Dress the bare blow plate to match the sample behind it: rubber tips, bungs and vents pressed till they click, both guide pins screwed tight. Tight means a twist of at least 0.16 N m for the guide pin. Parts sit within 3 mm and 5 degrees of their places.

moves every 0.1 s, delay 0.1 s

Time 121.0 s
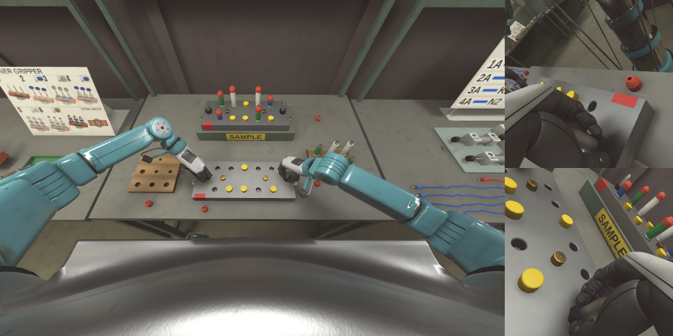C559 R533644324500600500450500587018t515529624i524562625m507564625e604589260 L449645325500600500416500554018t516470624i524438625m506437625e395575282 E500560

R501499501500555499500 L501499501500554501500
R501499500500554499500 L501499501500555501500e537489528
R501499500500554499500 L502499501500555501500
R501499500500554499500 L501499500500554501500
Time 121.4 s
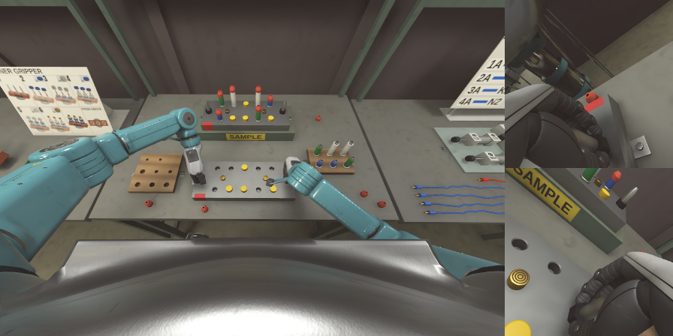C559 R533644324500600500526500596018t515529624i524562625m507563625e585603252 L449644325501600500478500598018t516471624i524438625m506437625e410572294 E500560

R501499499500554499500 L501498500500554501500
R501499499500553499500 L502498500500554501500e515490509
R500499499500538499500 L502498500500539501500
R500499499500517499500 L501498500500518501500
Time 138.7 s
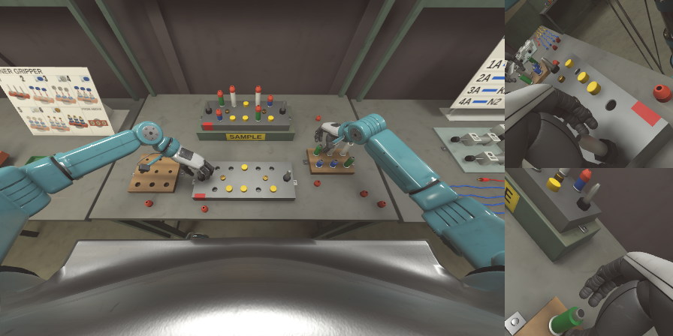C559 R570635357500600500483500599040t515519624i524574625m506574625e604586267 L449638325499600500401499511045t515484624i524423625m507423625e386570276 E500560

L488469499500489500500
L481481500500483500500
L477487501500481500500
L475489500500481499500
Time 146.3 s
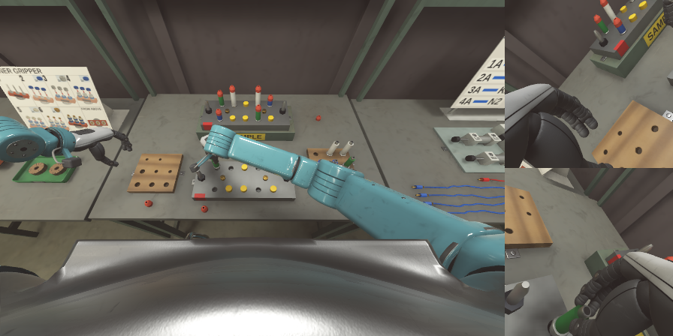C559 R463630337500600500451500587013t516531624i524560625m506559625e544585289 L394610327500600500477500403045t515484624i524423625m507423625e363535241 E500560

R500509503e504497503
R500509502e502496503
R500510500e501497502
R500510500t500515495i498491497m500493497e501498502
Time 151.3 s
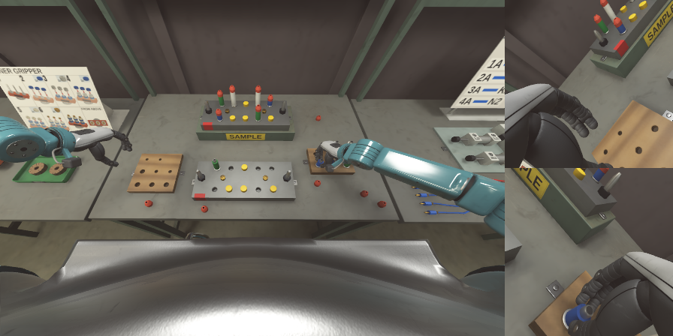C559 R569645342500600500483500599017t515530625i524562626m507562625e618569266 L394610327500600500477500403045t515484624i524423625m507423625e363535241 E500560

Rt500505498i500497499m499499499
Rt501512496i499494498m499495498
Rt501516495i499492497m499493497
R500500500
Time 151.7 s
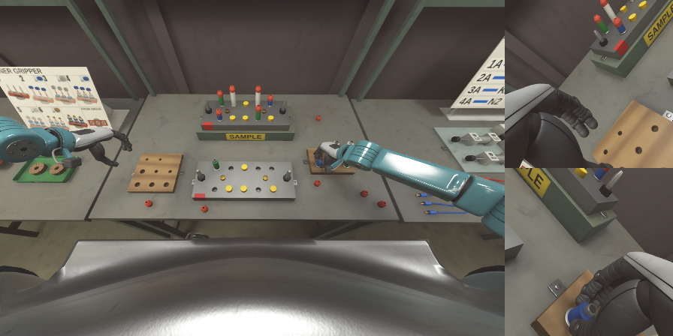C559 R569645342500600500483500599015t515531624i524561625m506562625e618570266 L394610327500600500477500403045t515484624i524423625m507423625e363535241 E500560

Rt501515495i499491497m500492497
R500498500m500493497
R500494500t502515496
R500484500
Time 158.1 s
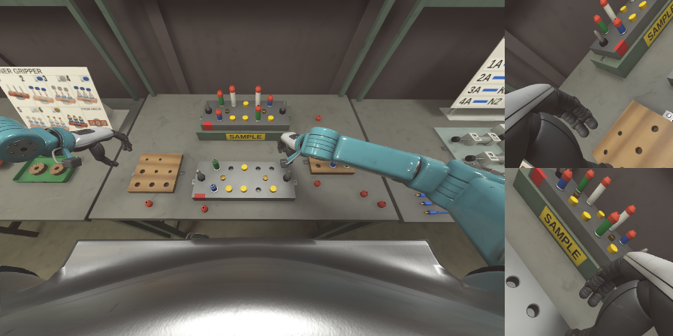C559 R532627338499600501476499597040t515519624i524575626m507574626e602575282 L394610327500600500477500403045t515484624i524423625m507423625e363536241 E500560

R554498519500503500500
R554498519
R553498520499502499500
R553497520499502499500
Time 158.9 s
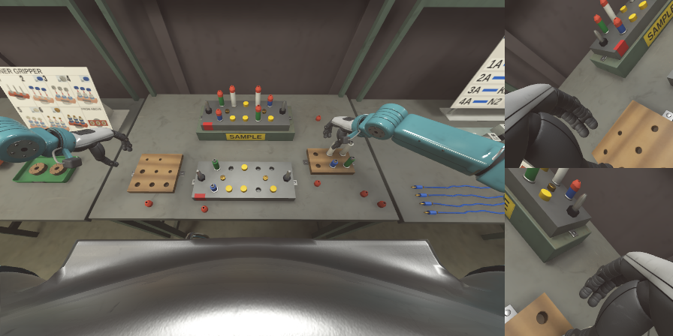C559 R577625354500600500482500598040t515519624i524575626m507574626e620560271 L394610327500600500477500403045t515484624i524423625m507423625e363535241 E500560

R516514506
R505512501
hold
hold
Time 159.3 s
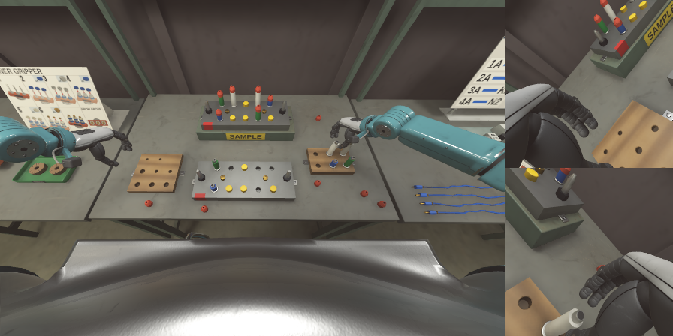C559 R584629357500600500483500599040t515519624i524575626m507574626e620560271 L394610327500600500477500403045t515484624i524423625m507423625e363535241 E500560

R499500500
R499500500500501500500
hold
hold
hold
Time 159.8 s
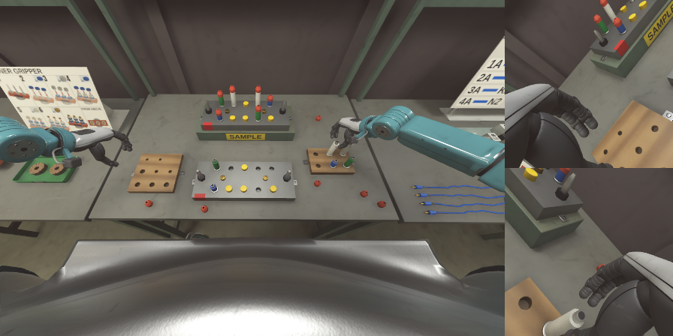C559 R584629357500600500484500599040t515519624i524575626m507574626e620560271 L394610327500600500477500403045t515484624i524423625m507423625e363536241 E500560

R500506500t500506500i500494500m500494500
R500512500t500512500i500488500m500488500
R500513500t500512500i500487500m500487500
R501509500t500510500i500494500m500494500
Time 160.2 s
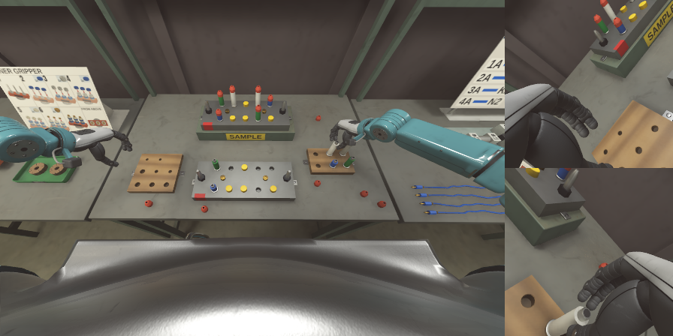C559 R584633357500600500484500599024t515527624i524566626m507566626e620561271 L394610327500600500477500403045t515484624i524423625m507423625e363535241 E500560

R500505500t500503500i500495500m500496500
Rt500502499i500497499m500497498
Rt501508497i499494498m499494497
Rt502515494i499493497m499492496
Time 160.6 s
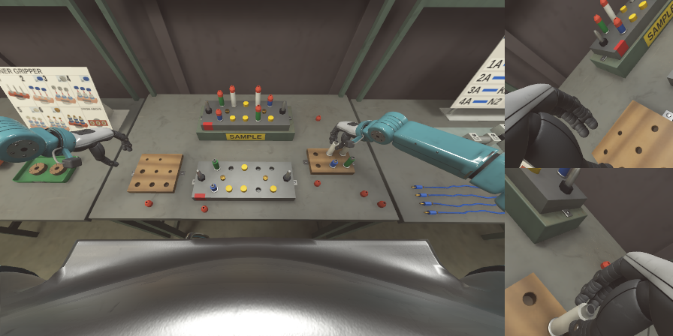C559 R584634357500600500484500599016t515530625i524561626m507561625e619562271 L394610327500600500477500403045t515484624i524423625m507423625e363536241 E500560

Rt502516494
Rt502516495i499492497m500492497
R500498500t501515496
R500494500
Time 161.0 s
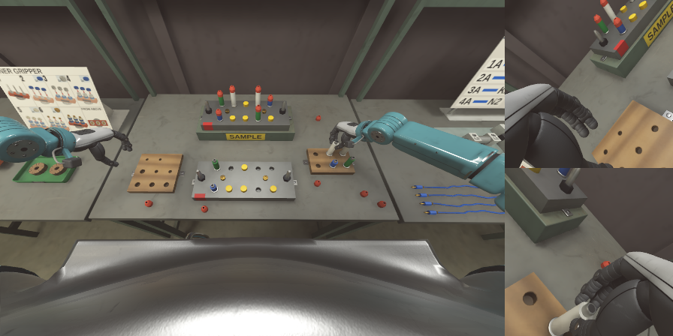C559 R584634357500600500484500599014t515532624i524561625m506560625e619562271 L394610327500600500477500403045t515484624i524423625m507423625e363535241 E500560

R499485500
R494478499500499499500
R476478495500497500500
R458482492500496500500
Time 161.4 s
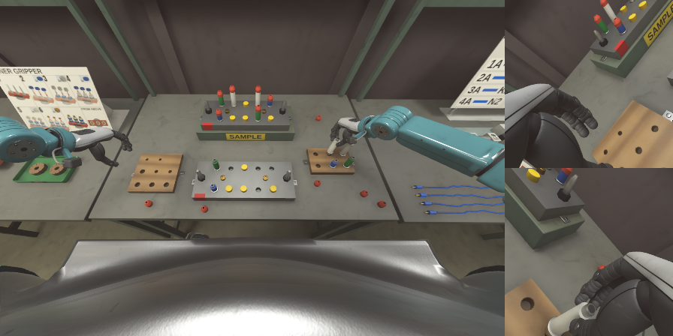C559 R582628356500600500483500598014t515531624i525560625m507560625e620561271 L394610327500600500477500403045t515484624i524423625m507423625e363536241 E500560

R448487490500495500500
R446491490500495500500e487507515
R445494490500495500500e483508518
R444494490500495500500
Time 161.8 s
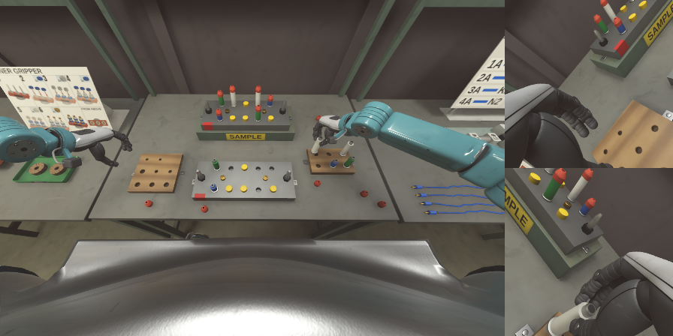C559 R560623352500600500476500597014t515531624i525560625m507560625e617562275 L394610327500600500477500403045t515484624i524423625m507423625e363535241 E500560

R444494489500495500500
R444495489499495500500
R445495489499495500500
R445495489500494501500e470509520
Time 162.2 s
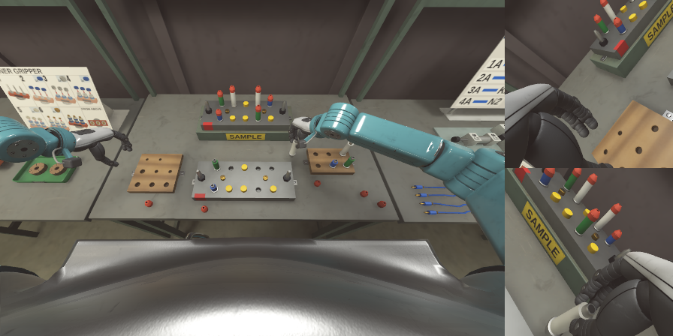C559 R537621348501600500469500595014t515532624i525560625m507560625e607567283 L394610327500600500477500403045t515484624i524423625m507423625e363536241 E500560

R445495489500494501500e467507520
R445495489500495500500e464507520
R445495490500495500500
R445496489500495500500
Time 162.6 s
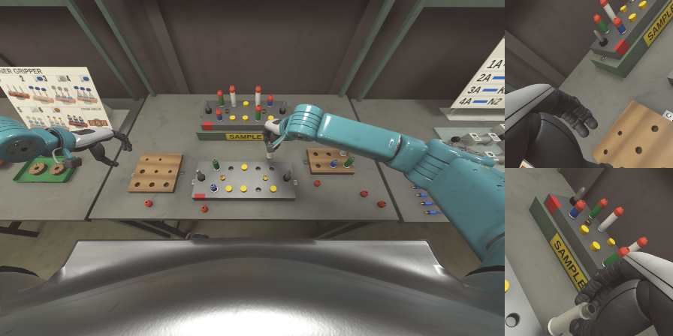C559 R513619343500600500462500592014t515532624i525560625m507560625e593571292 L394610327500600500477500403045t515484624i524423625m507423625e363535241 E500560

R445497490501495500500
R445499489501495500500
R447504490500495500500e456503508
R451509490500495501500e459503505
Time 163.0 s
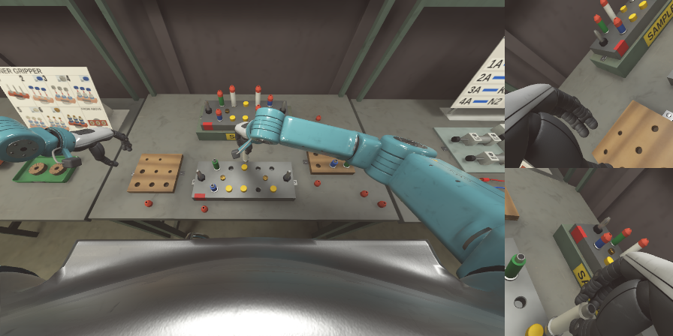C559 R490618339501600500455500589014t515532624i525560625m507560625e574574297 L394610327500600500477500403045t515484624i524423625m507423625e363535241 E500560

R465513493500496501500
R481516496
R493510499
R498504499
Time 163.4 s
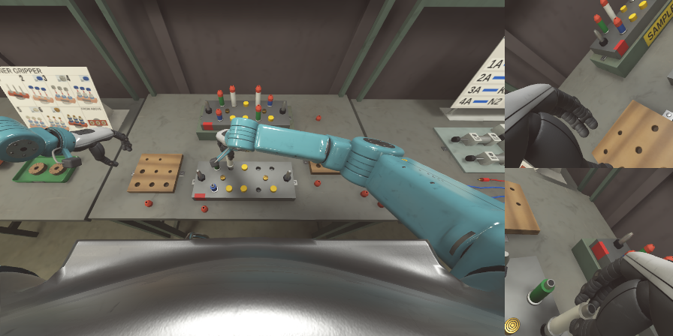C559 R477624337500600500451500587014t515531624i525560625m507560625e561576298 L394610327500600500477500403045t515484624i524423625m507423625e363535241 E500560

hold
hold
hold
R501503501500499500500
R501506502
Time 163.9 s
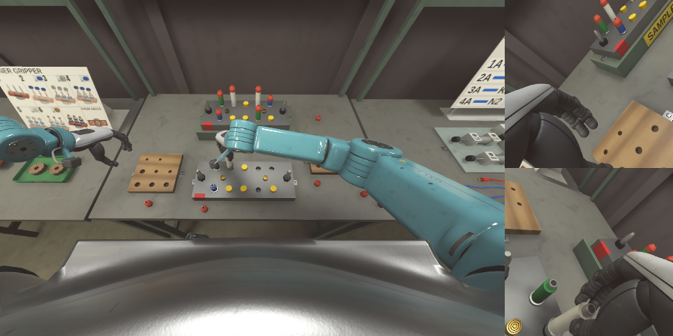C559 R477624336500600500451500587014t515531624i525560625m507560625e561576298 L394610327500600500477500403045t515484624i524423625m507423625e363535241 E500560

R501508502
R500508500
R500510499
R500511499
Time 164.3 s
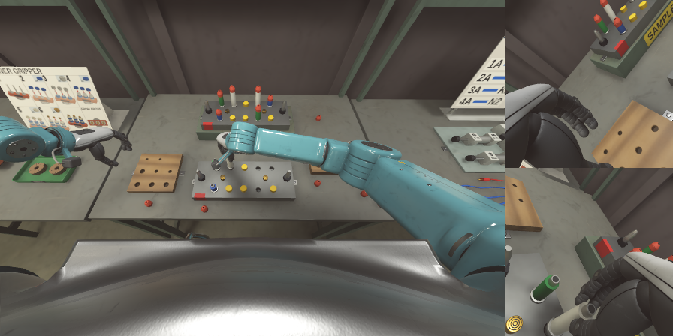C559 R477628337500600500450500587014t515531624i525560625m507560625e561577297 L394610327500600500477500403045t515484624i524423625m507423625e363535240 E500560

R500509500
R500507500
R500504500
Rt502516495i498492498m500493498
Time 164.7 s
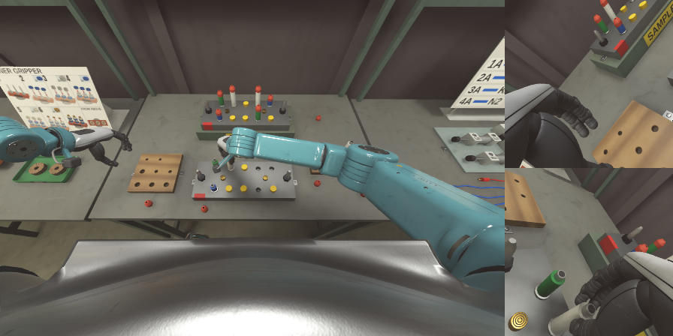C559 R477631337500600500450500587014t515531624i525560625m507560625e560579296 L394610327500600500477500403045t515484624i524423625m507423625e363535241 E500560

hold
hold
hold
Rt501508498i499496499m500497499
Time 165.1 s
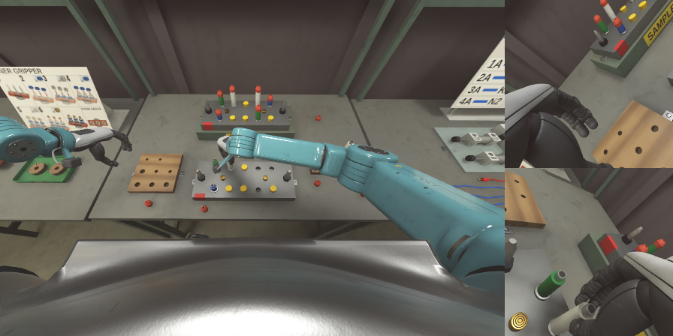C559 R477631337500600500450500587014t515531624i524560625m507560625e560579296 L394610327500600500477500403045t515484624i524423625m507423625e363535241 E500560

R500502500t499500500i500500499m500499500
Rt500499500i500501500m500501500
R500500500t500499500i500502500m500502500
R500491499t500499500i500503501m500503500
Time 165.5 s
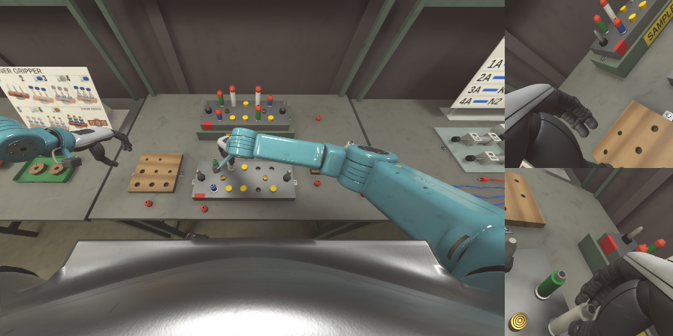C559 R477632337500600500450500587017t515529624i524561625m507561626e560579296 L394610327500600500477500403045t515484624i524423625m507423625e363535241 E500560

R503481500t500498500i500503500m500503500
R513475503500501500500t500492500i500509500m500510500
R525475504500503500500t500490500i500511500m500511500e524488506
R539483507500504500500t500493500e535489502
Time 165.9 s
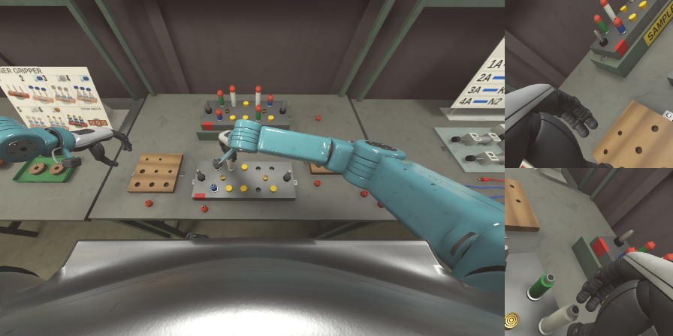C559 R481624337500600500451500587029t515524624i524568625m507569626e563577297 L394610327500600500477500403045t515484624i524423625m507423625e363535241 E500560

R549493508500504500500i499504500
R554499509500504500500
R555501509500504499500
R554501509499505499500
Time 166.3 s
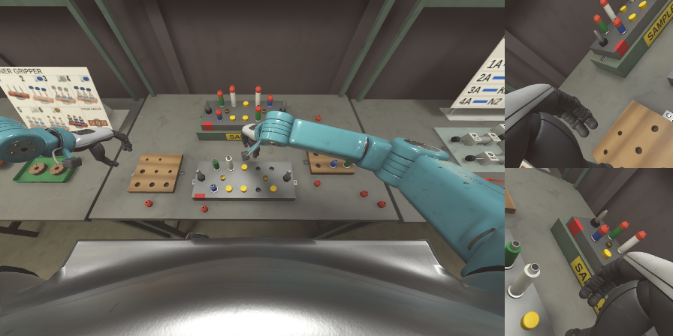C559 R501621341500600501457499590040t515519624i524574626m507575626e580574296 L394610327500600500477500403045t515484624i524423625m507423625e363535241 E500560

R554502509499505500500e540490485
R554502509500504500500e539488484
R554502510500504500500e537488482
R554502509500505500500e533489481
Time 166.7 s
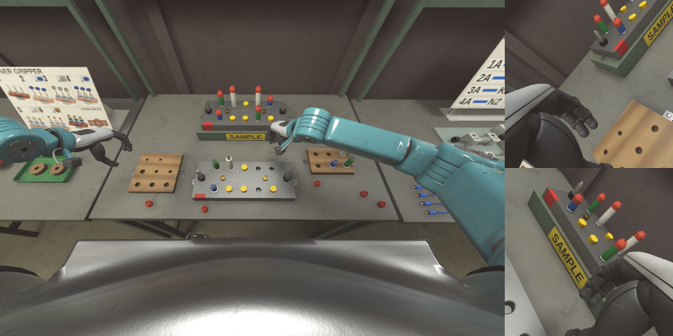C559 R524621344500600500462500593040t515519624i524574626m507575626e597571289 L394610327500600500477500403045t515484624i524423625m507423625e363535241 E500560

R554502509500505500500e531488480
R554502509500504500500e528487480
R554502509500504500500e525487481
R554502509500505500500e522487482
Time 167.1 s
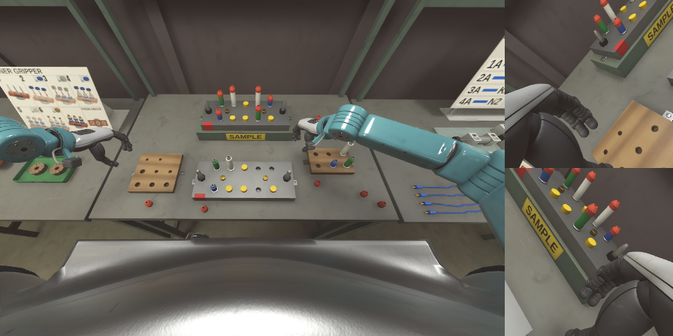C559 R547622348500600500468499595040t515519624i524574626m507575626e610565281 L394610327500600500477500403045t515484624i524423625m507423625e363536241 E500560

R554503509500505500500
R554502510500505499500
R554502509500504499500
R554503509500504500500
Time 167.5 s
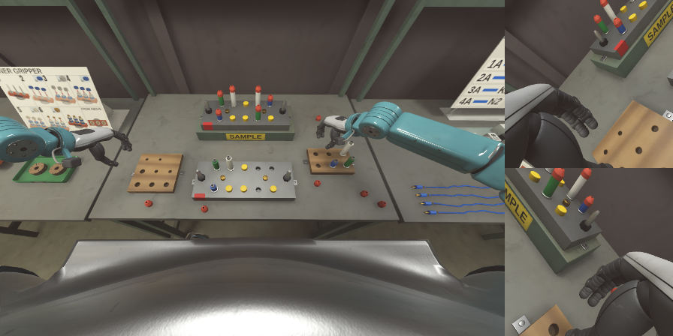C559 R570623352500600500475500597040t515519624i524574626m507575626e619560273 L394610327500600500477500403045t515484624i524423625m507423625e363535241 E500560

R554504509500504500500
R552504509500505500500
R548506508500504500500
R532512506500503500500
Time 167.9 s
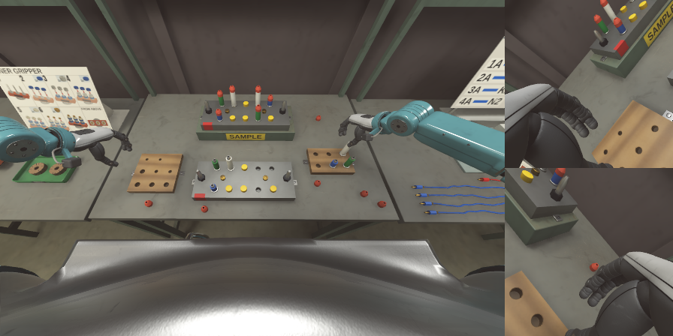C559 R592625356500600500481500598040t515519624i524574626m507575626e623556268 L394610327500600500477500403045t515484624i524423625m507423625e363535241 E500560

R515515503
R503511501
hold
R500501500
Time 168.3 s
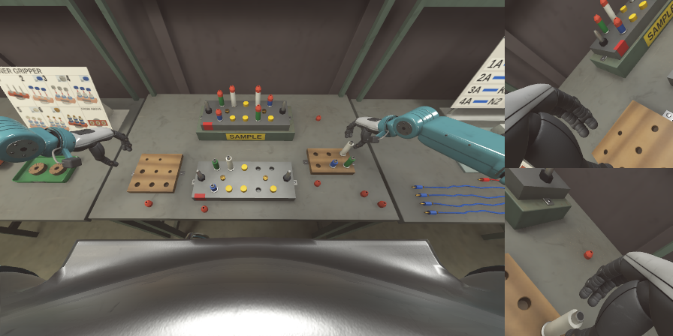C559 R598629357500600500483500599040t515519624i524574626m507575626e623557268 L394610327500600500477500403045t515484624i524423625m507423625e363535240 E500560

hold
hold
R500506499t500507500i500494500m499493500
R500512499t500512500i500488500m499488500
R500513499t500513500i500488500m500487500
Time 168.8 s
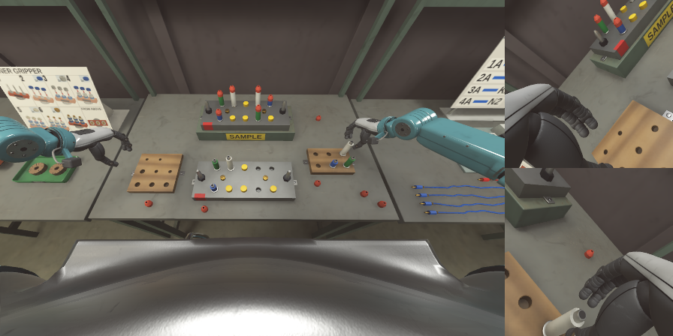C559 R598631357500600500483500599033t515523624i524571626m506571626e623558268 L394610327500600500477500403045t515484624i524423625m507423625e363535241 E500560

R499509500t500502499i500498499m500498499
R500505500t501507498i500496499m500496498e499499502
Rt501513496i499494498m500494497
R500500500t502516495i499492498m500492497
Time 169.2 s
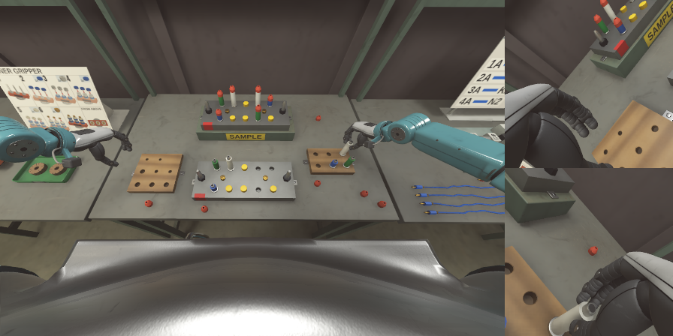C559 R598634356500600500483500599017t515531624i524563625m506563625e622559268 L394610327500600500477500403045t515484624i524423625m507423625e363536241 E500560

hold
Rt501514496i499492498
Rt501513496
R500498500
R500494500
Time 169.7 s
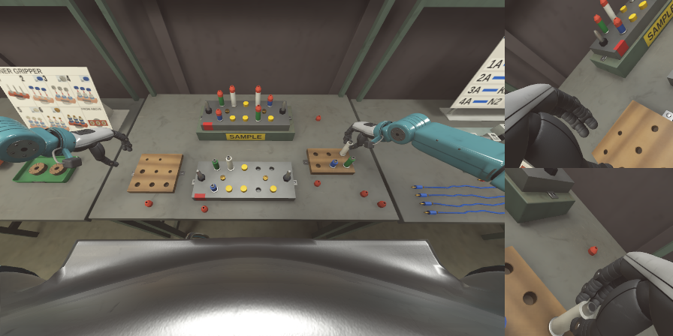C559 R598634356500600500483500599014t515533623i524562625m507562625e622559269 L394610327500600500477500403045t515484624i524423625m507423625e363535241 E500560

R499485500
R495478499
R478479495500498500500
R460484491500495500500
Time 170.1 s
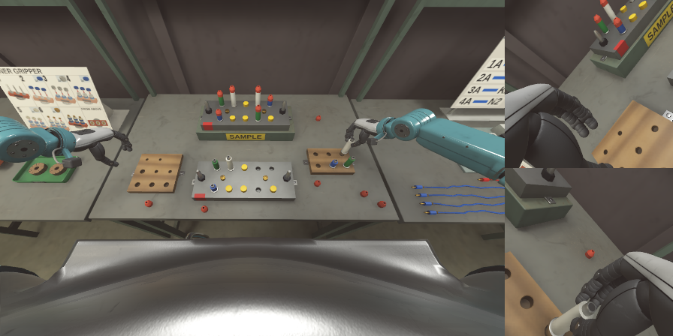C559 R597629356500600500483500599014t515533623i524562625m507562625e623557268 L394610327500600500477500403045t515484624i524423625m507423625e363535241 E500560

R449489489499494500500
R447493489499494500500
R446495489500495500500
R446496488500495500500e489508513
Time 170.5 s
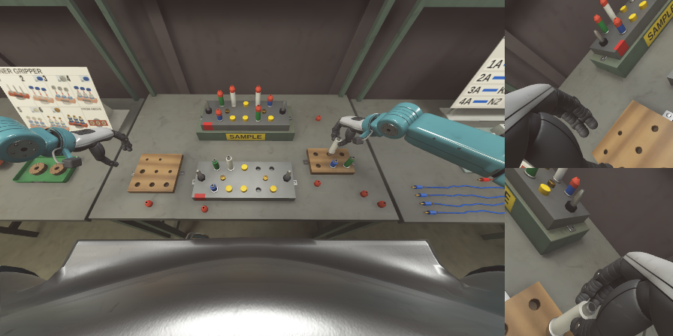C559 R578624352500600500476500597014t515533623i524562625m507562625e622558269 L394610327500600500477500403045t515484624i524423625m507423625e363535241 E500560

R446496488500494500500e487508516
R446496488500494500500
R446497488500494500500
R447497488500494501500
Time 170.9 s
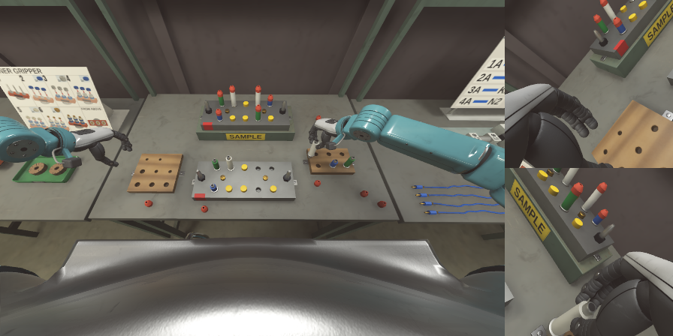C559 R556622347501600500468500595014t515533623i524562625m507562625e617562275 L394610327500600500477500403045t515484624i524423625m507423625e363535241 E500560

R447497488500494501500
R447497488500494500500
R446498488500494500500e469510522
R447499489500494500500
